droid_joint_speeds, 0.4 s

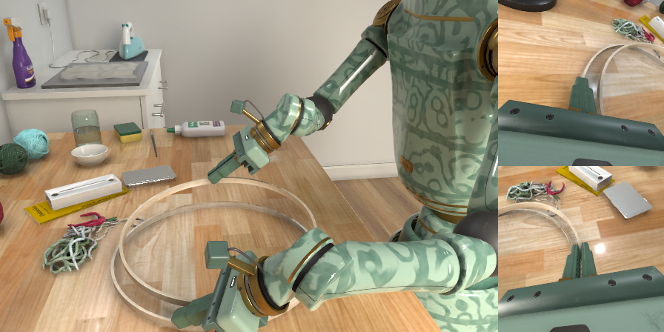R joints 56 -3 -61 89 24 -110 -88, 607 34 66, 78 -8 -63, -1 -99 10, 5. L joints 38 29 7 76 -140 70 -53, 674 398 26, 75 -34 -57, -32 -94 14, 0. Torso joints 214. Camera 648 854 447, -13 -91 -40, -99 14 0

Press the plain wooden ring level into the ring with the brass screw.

[0.02, -0.05, -0.11, -0.20, -0.11, 0.19, 0.05, 1.00, 0.00, 0.00, 0.00, 0.00, 0.00, 0.00, 0.00, 1.00, 0.000]
